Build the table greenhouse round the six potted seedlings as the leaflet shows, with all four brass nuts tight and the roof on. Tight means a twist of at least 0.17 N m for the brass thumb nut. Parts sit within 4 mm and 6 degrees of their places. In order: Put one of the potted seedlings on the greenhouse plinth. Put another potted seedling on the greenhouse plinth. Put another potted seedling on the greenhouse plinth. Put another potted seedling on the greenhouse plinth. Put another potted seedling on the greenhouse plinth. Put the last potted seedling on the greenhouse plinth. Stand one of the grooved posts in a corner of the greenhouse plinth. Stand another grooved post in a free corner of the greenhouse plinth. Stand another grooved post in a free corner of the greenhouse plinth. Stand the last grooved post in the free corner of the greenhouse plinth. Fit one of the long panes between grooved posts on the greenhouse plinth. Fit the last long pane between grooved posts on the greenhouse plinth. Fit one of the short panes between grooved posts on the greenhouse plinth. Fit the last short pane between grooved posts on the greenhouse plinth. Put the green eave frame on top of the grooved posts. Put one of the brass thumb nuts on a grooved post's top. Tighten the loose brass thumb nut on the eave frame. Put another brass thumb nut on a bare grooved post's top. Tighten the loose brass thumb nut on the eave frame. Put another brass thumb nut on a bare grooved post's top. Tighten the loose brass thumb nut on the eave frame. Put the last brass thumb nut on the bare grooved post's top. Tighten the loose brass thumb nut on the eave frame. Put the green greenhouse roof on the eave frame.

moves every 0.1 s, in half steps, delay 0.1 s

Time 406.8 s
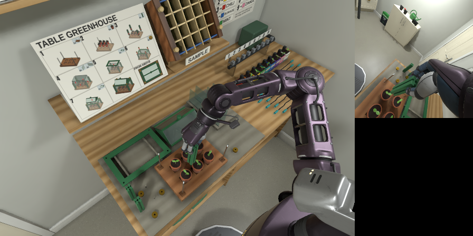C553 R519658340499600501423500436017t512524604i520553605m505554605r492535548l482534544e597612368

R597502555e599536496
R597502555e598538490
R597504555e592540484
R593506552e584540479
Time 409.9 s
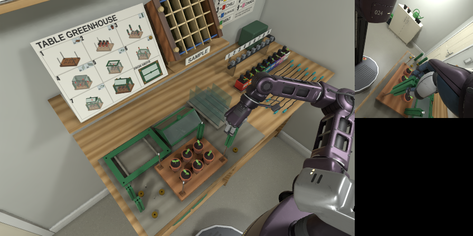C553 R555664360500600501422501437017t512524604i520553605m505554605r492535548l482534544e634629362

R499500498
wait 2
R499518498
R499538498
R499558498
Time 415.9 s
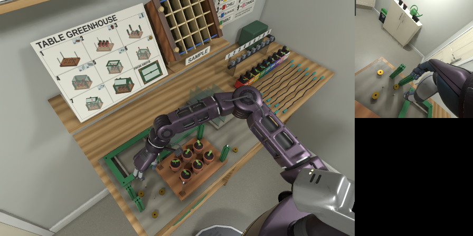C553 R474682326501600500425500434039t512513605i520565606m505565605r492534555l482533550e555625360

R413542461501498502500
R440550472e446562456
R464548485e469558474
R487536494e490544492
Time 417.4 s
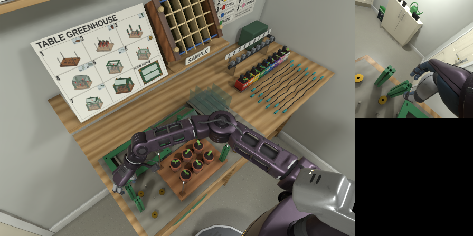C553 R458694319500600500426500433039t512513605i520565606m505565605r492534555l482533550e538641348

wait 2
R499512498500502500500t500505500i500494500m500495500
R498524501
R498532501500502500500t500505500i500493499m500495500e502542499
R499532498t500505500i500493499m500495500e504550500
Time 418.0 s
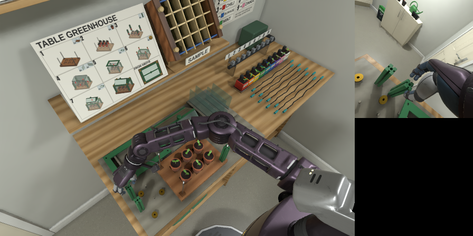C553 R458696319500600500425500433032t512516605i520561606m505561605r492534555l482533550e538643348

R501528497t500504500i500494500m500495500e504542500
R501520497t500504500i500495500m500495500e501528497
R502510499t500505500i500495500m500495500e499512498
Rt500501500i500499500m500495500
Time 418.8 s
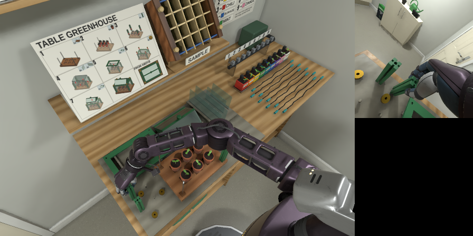C553 R458702319500600500425500434019t512521605i520553606m505554606r492534555l482533550e538651348

R501500497t501515496r500500497
R501492497t501515496i499491498m500492497l501500498
R501478497r500500498
R501454497r500500498l500500498
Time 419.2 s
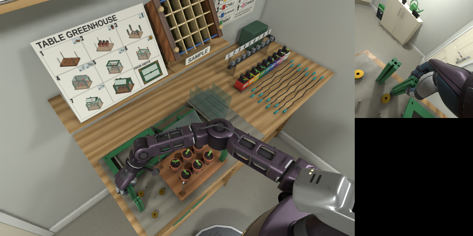C553 R458702319500600500425500434017t513523604i520553605m506553605r492534552l483533548e538651348

R501430497
R501408497m499493497r500500498l500500498
R502394499
R504386502r500500498l500500498e499432498
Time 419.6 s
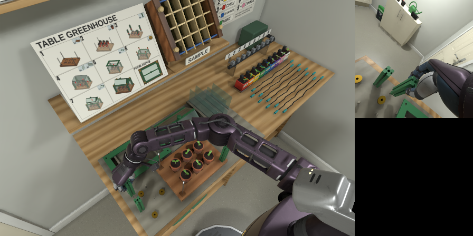C553 R457690319500600500425500434017t512523604i521552606m506553605r492534550l482533546e538644349

R509384506
R521394522
R539408542500502500500t502516495i498492497r499501499l500501499
R556434562
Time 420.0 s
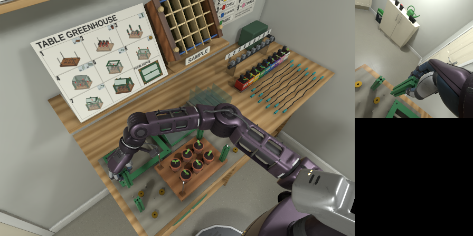C553 R459668321500600500425500434017t512523604i521552606m505553605r492533549l482533544e540632349

R567458576e565480553
R573482584e573490555
R575496585499502498500r500501499l500501499e574504552
R570504576e567514545
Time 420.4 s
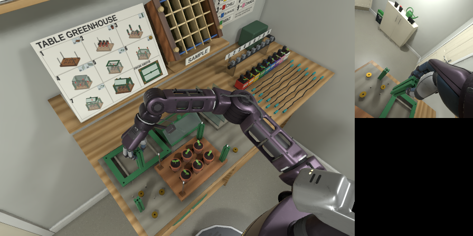C553 R472658335499600500424500434017t512523604i520552606m505553605r491534548l482534543e552627359

R557508563e555514534
R540510543
R521512522
R508510505
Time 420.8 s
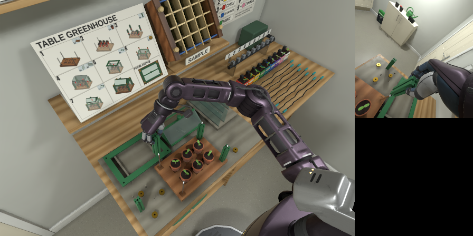C553 R484660349500600499424499435017t512523604i520552606m505553605r492535547l482535542e564630366

hold
hold
hold
hold
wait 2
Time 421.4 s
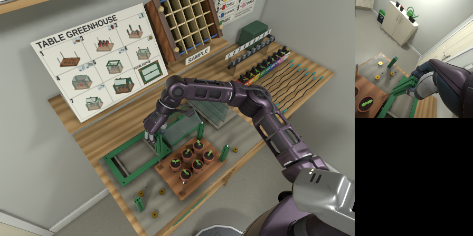C553 R485661350500600499424500435017t512523604i520552606m505553605r492535547l482535542e565631367

R498498497
hold
hold
R500500496
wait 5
R500500496500504500500
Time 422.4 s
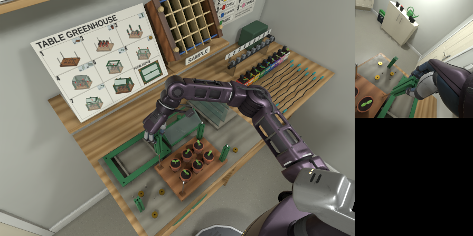C553 R485661350500600499424500435017t512523604i520552606m505553605r492535547l482535542e565631367

R498502494500512500500
R498502497500512500500
R498504497
R500506496500502500500t503515496r500501500
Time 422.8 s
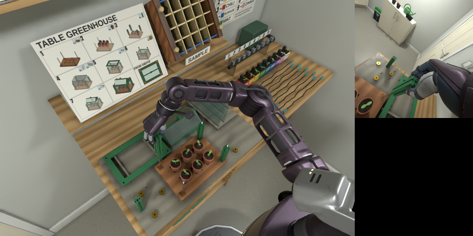C553 R484662350500600499420500439017t512523604i520552606m505553605r492535547l482535542e566631367

R500506496
R501506497
R501506497
R501506497
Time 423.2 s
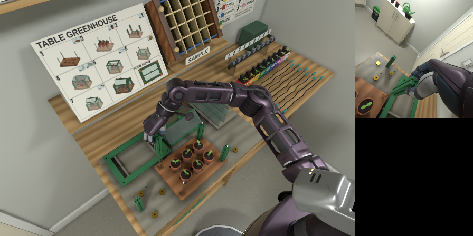C553 R484663350500600499420500440017t513523604i520552606m505553605r492536547l482535542e566631367

hold
hold
hold
R500516496
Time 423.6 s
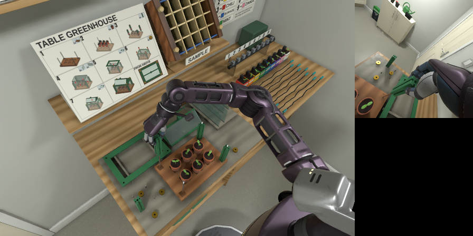C553 R484664350500600499420500440017t513523604i520552606m505553605r492536547l482535542e566632368

R501538497
R501560497
R501576497e500534504
R497590499501500497500t500515495e499540503
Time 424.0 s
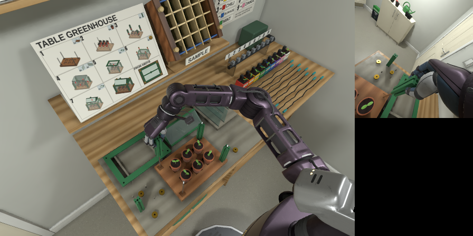C553 R485669349500600499420499440017t514523605i520552605m505552604r492536547l482535542e567635368

R499582498e499540503
R501578494e498540501
R502574496
R501560497
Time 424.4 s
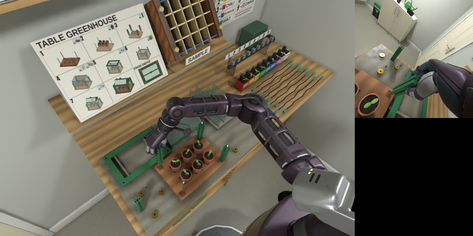C553 R484686350501600499420500440017t513523604i520552605m505553605r492536547l482535542e567643369

R499540498
R501520497
hold
hold
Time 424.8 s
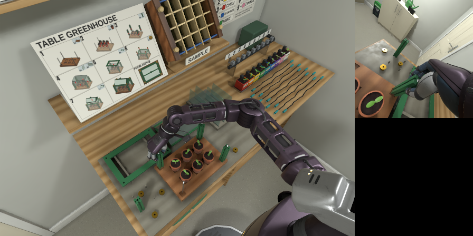C553 R484696350501600499420500440017t513523604i520552605m505553605r492536547l482535542e567648368

hold
R501500497
R501502497
R499504498
R499506498
R501506497
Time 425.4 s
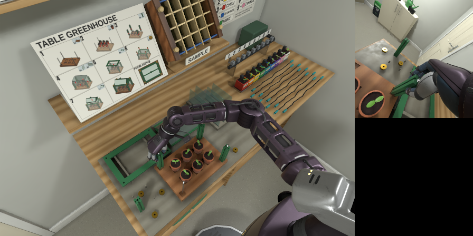C553 R484697350501600499420500440017t513523604i520552605m505553605r492536547l482535542e567649368

R501506497
R501506497
hold
hold
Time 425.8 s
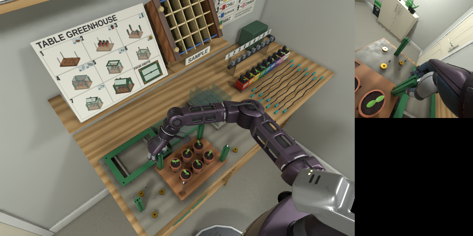C553 R484698350501600499420500440017t513523604i520552605m505553605r492536547l482535542e567650368

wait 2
R501502497
R501508497
R501510497
R501510497
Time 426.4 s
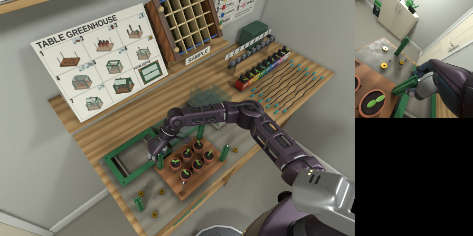C553 R484699350501600499420500440017t513523604i520552605m505553605r492536547l482535542e567650368

hold
hold
hold
R501498497t500508498i500496499m500497499
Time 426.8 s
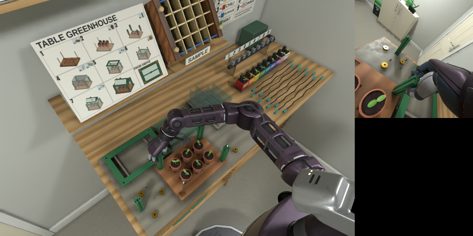C553 R484700350501600499420500440017t513523604i520552605m505553605r492536547l482535542e567651368

R501496497t501500500i500499500m500499500
Rt500498500i500502500m500502500
Rt500496500i500504500m500504500
Rt500494500i500509500m500507500r500500501l500500501
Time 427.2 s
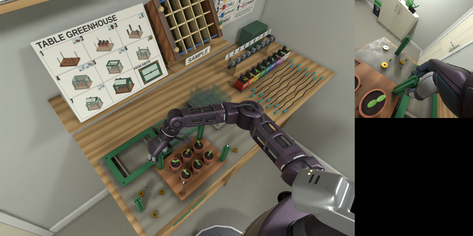C553 R484700350501600499420500440021t512521604i520554606m505554605r492536547l482535542e567651368

Rt500496500i500508500m500507500r500497503l500498504
Rt500499500i500505500m500504500r500498505l500499503
R498494497t500497500i500505500m500505500r500499503l501498505
R498472497r500500502
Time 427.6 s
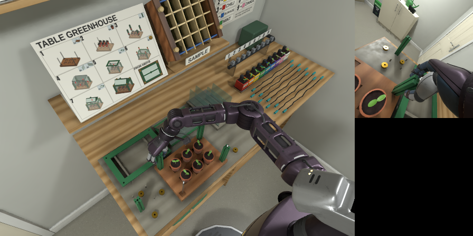C553 R485700350501600499420500440032t512517604i520562606m505561605r492534551l481534546e567651368

R500442496r500500502l501499503
R500414496e499450503
R496404486r500500502l500500501
R482426452500498500500r500500502l500500501
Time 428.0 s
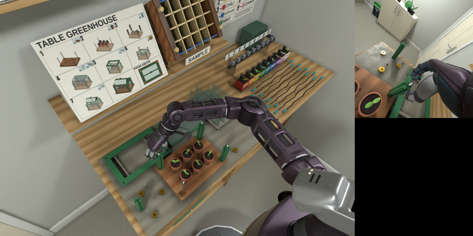C553 R484687350501600499420500440038t512514604i520565606m505565605r492534553l482533549e567645369

R468458416500496500500
R460482397500494500500r500500502e447476472
R459494391501494502500r500500501
R461504390501496502500
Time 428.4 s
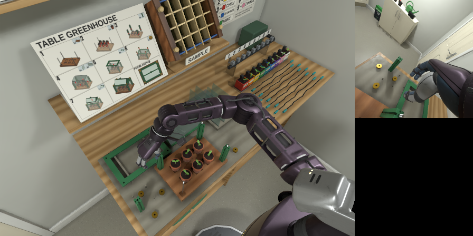C553 R478680334501600500422501438038t512514604i520565606m505565605r492534555l482533550e560638365

R460512393501496502500
R461530399500496500500
R467546412500496500500
R479558437
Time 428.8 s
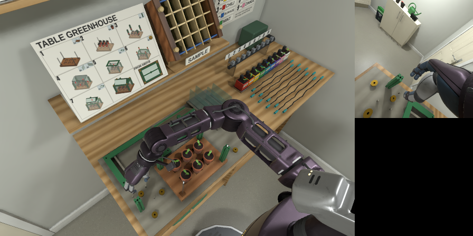C553 R470683314501600500423501436038t512514604i520565606m505565605r492534555l482533550e548638357

R487558465501498502500e479526482
R496542486e493518493
R500524496e499508498
hold
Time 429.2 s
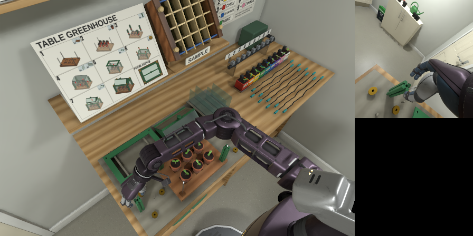C553 R467693307500600501424501435038t512514604i520565606m505565605r492534555l482533550e542643353

R502502499
hold
R501500497
R501500497
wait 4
R502500499
hold
hold
R502500499t500501500i500498500m500499500
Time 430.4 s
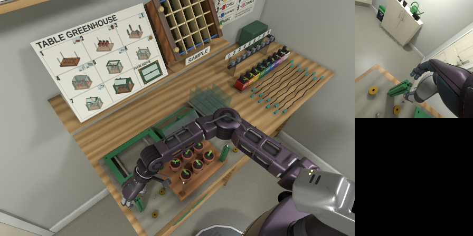C553 R467694307500600501424501435038t512514604i520565606m505565605r492534555l482533550e543643353

R502510499498502501500t500505500i500494500m500495500
R502522499
R501532497t500505500i500494500m500495500
R499532498t500504500i500494500m500495500
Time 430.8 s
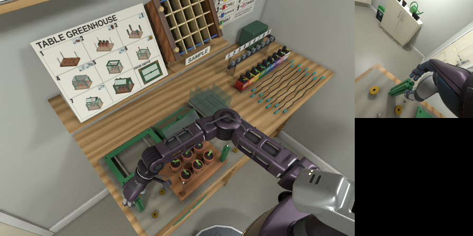C553 R468697307500600500424500435030t512518604i520560606m505560605r492534555l482533550e543645353

R499528498t500504500i500494500m500495500
R501520497t500504500i500494500m500495500
Rt500504500i500493500m500495500
Rt500499500i500498499m500495500
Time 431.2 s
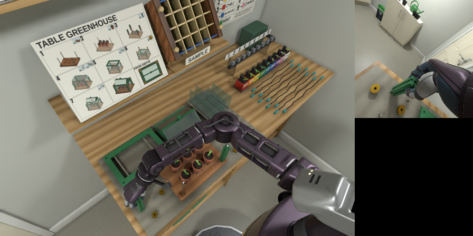C553 R467702307500600500424500435020t512522605i520554606m505555605r492534555l482533550e543648353

Rt500502500i499497499m500499500
R502502499t501509498i499496498m500498499r500500499
Rt502515496i499493498m500497498r500500497l500500498
Rt502517495i499492498m499494497l501500498
